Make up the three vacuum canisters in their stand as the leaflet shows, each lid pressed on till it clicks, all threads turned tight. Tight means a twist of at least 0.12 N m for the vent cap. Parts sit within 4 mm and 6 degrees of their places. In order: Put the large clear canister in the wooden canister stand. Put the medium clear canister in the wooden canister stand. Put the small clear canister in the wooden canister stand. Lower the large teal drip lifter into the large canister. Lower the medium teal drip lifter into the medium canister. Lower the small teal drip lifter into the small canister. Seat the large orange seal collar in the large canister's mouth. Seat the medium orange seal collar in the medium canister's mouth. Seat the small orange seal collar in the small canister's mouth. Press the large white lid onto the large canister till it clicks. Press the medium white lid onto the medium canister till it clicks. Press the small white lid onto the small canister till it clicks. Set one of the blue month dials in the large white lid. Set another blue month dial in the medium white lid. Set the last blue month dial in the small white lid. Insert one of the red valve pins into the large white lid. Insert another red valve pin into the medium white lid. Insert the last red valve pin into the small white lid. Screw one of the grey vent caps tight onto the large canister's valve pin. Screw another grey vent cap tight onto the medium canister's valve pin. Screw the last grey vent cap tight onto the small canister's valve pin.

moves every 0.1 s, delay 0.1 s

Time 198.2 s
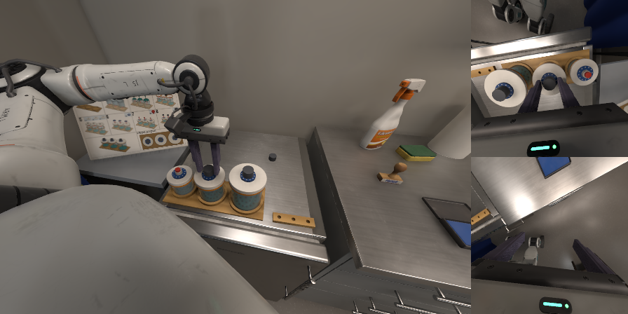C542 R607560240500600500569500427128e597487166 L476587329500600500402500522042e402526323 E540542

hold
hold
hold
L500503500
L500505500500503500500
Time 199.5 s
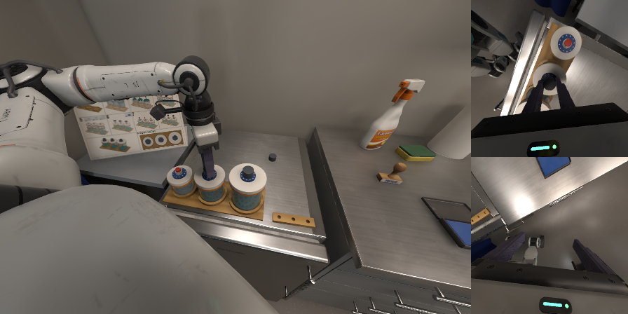C542 R607560240500600500569500427128e597487166 L477587329500600501472500596032e402526323 E540542

L499507500499550500500e500499499
L499507500499550501500
L499507500500550501500
L499507500500550500500
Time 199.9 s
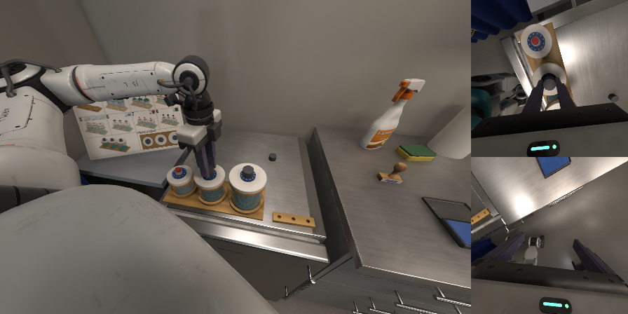C542 R607560240500600500569500427128e597487166 L477587329500600500546500589032e402526323 E540542

L499507500500550500500
L499506500500550501500
L499506500500550501500
L500506500500550501500e499498500
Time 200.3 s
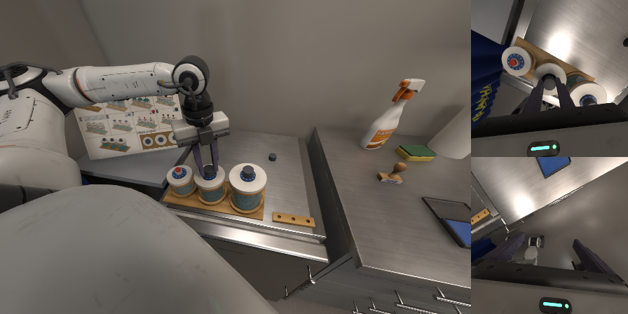C542 R607560240500600500569500427128e597487166 L476587329500600500594499533032e402527323 E540542

L499506500500550501500
L499506500500550501500
L499506500499550501500
L499506500499550500500
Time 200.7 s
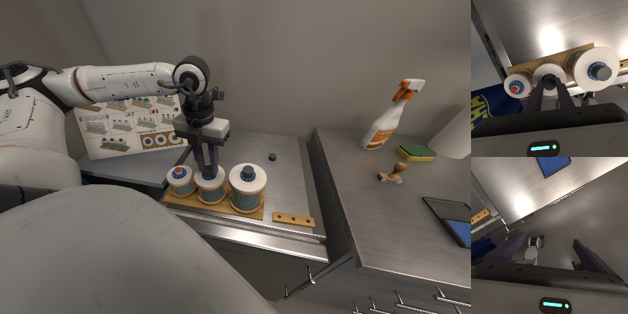C542 R607560240500600500569500427128e597487166 L476587329500600501587500451032e402527323 E540542

L500506500500551500500
L500505500500548500500e501499500
L500505500500530500500
L499505500500511500500
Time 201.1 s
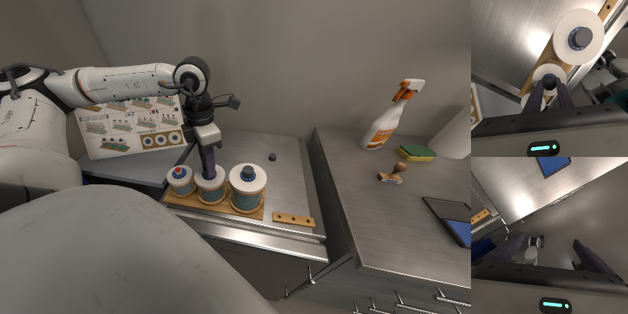C542 R607559240500600500569500427128e597487166 L477588330500600500541500409031e402527323 E540542

hold
hold
L499503499
L499501499500501501511
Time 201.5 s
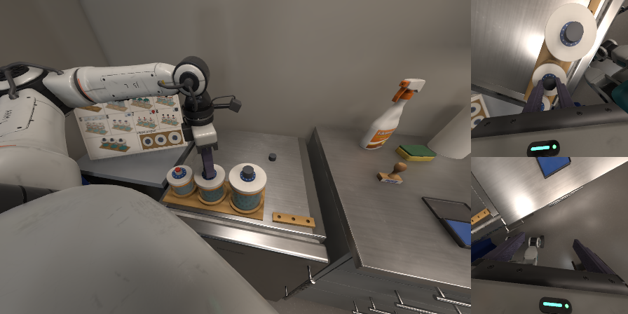C542 R607560240500600500569500427128e597487166 L477588329501600500532500405031e402527323 E540542

hold
hold
L500500500
L500498500
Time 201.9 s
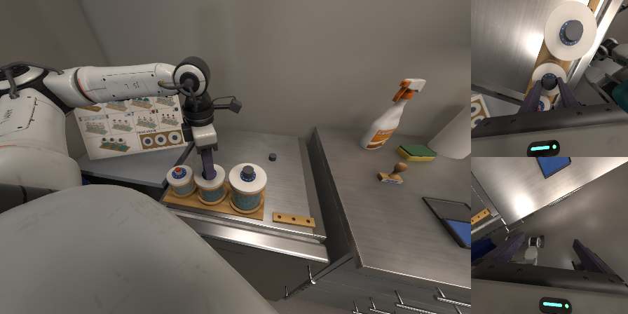C542 R607559240500600500569500427128e597487166 L476588329500600500532500405042e402527323 E540542

L501488501500499500500
L504479503500495500505
L517480513500482500500
L532486525500470500500
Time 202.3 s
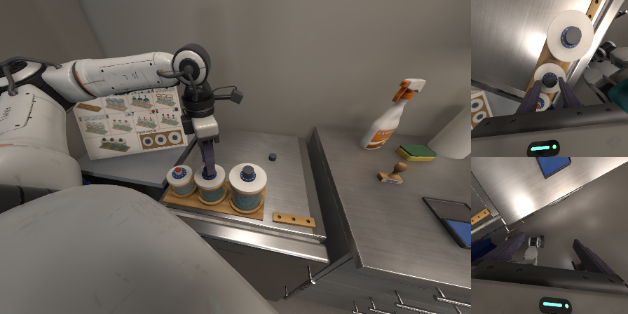C542 R607559240500600500569500427128e597487166 L480581332500600500544500410047e406523325 E540542

L540495530499465500500e540478517
L542502531500464500500e541481515
L541507532501463500500e542486513
L541511532501463499500e542491511
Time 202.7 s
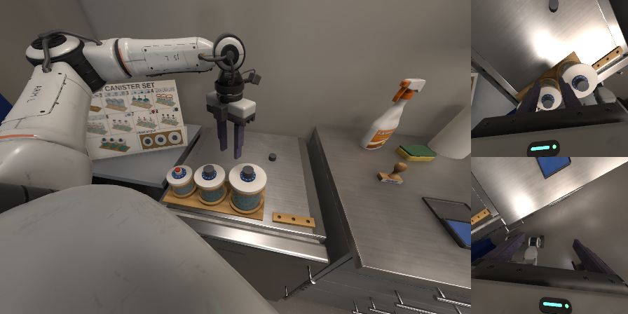C542 R607560240500600500569500427128e597487166 L495580343499600499580500440047e419516331 E540542

L541513531501464499500e543495509
L540514531501464499500e545498507
L540516531501463499500
L540518531501463499500
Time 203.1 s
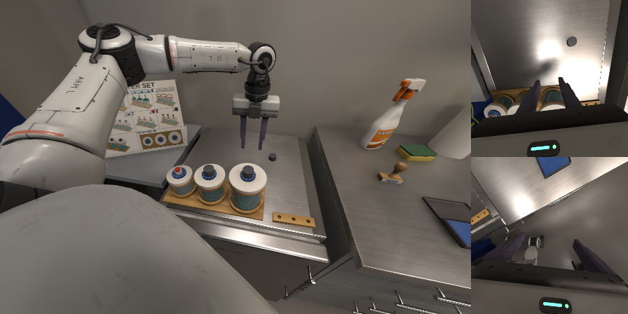C542 R607559240500600500569500427128e597487166 L513585357499600499600500492047e440513335 E540542

L538521530501464500500
L537524529502464500500
L535529527502464499500
L530532525501465499500
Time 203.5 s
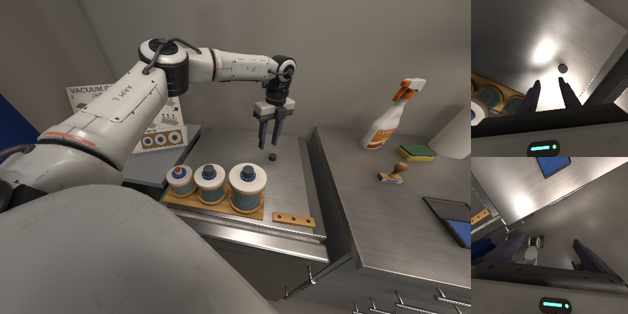C542 R607559240500600500569500427128e597487166 L530595370499600499588501547047e462518335 E540542

L520531518501471500500
L512526510502479500500
L505515505502488499500
hold
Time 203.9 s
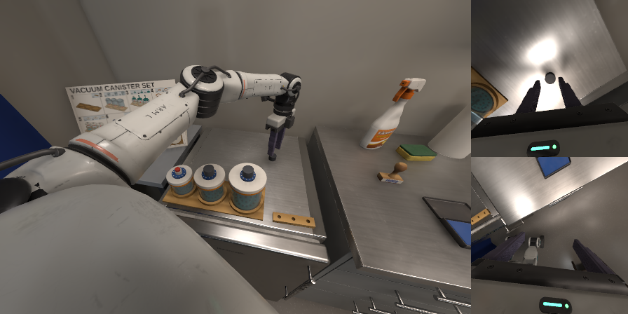C542 R607559240500600500569500427128e597487166 L538607376500600499563500578047e479529332 E540542

L499501501
hold
L500501501
L500507501
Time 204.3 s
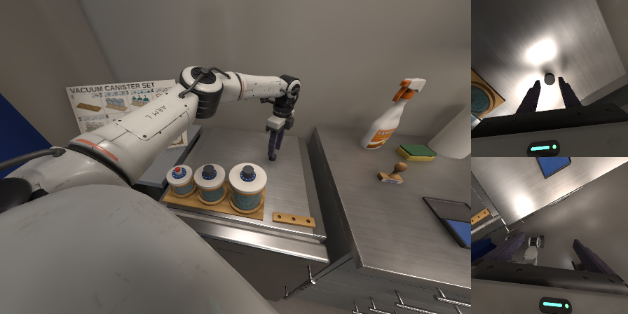C542 R607559240500600500569500427128e597487166 L538607376500600500563500578047e478529332 E540542

L500514500
L500518500
L500517500
L500511500
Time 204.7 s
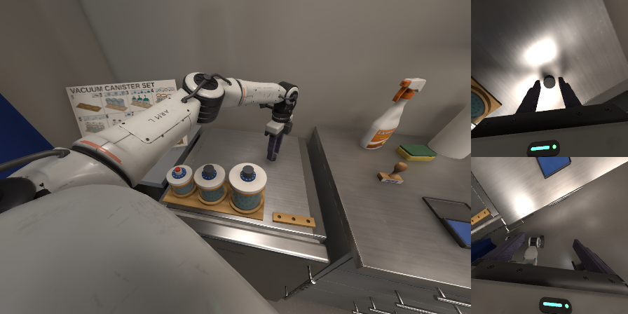C542 R607559240500600500569500427128e597487166 L538614376500600500563500578047e479532332 E540542

L500504500500500500477
L500501500
hold
hold
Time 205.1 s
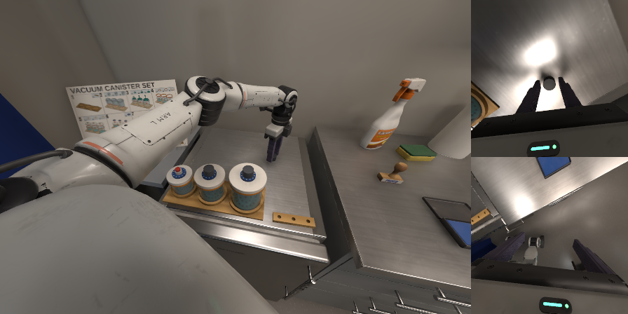C542 R607559240500600500569500427128e597487166 L538616376500600500563500578039e479534332 E540542

hold
hold
L499498500500499500500
L498487499500495500490
L494475498500488500500
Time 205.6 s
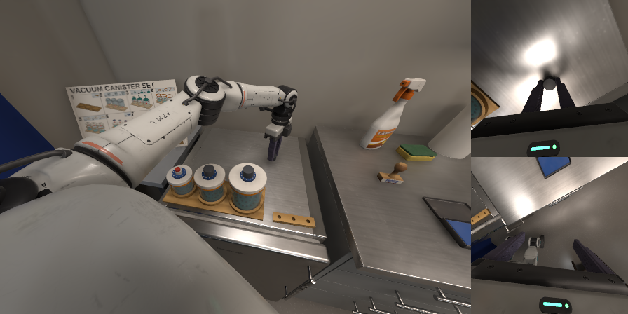C542 R607559240500600500569500427128e597487165 L538613376500600500560500580032e478532332 E540542

L484466492500475500500e476469507
L473463487499464500500
L465465484499460500500
L461469481499459500500
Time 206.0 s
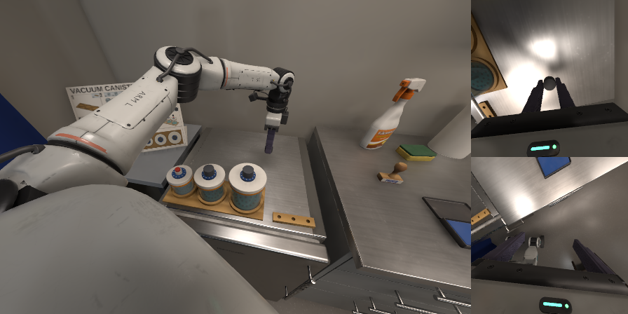C542 R607559240500600500569500427128e597487166 L527598371501600501516499599032e462518335 E540542

L459472480499458501500
L458474480498458501500
L457476479498459501500e451490495
L455478479499459501500
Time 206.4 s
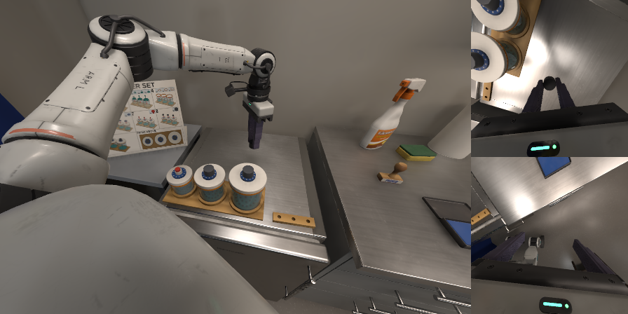C542 R607560240500600500569500427128e597487166 L509586362501600500454500589032e440510334 E540542

L455481478499458501500e450503491
L454482478499458501500e451509489
L453484479499459501500e453510486
L453486478499459501500e455512484
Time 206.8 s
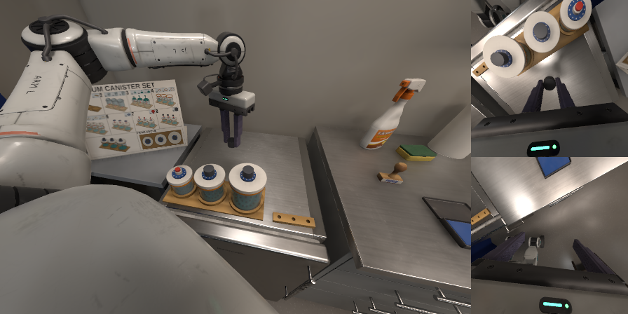C542 R607559240500600500569500427128e597487166 L492579354501600501414500551032e423511330 E540542

L453489477499458501500e456518482
L452491478499458501500e457525480
L451496478499459501500
L452502478499459501500
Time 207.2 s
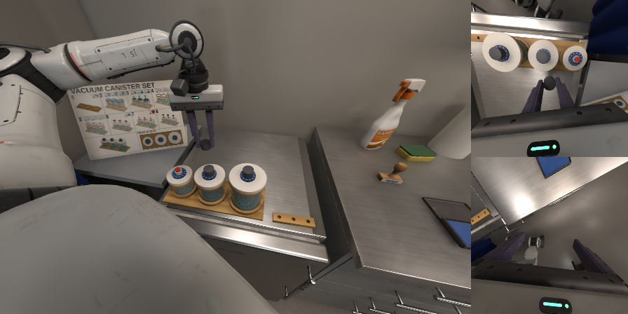C542 R607560240500600500569500427128e597487166 L471575344501600501401502490032e402520322 E540542

L455512479499458502500
L460522481499460502500
L473527487499466501500
L486526494499475501500e487515483
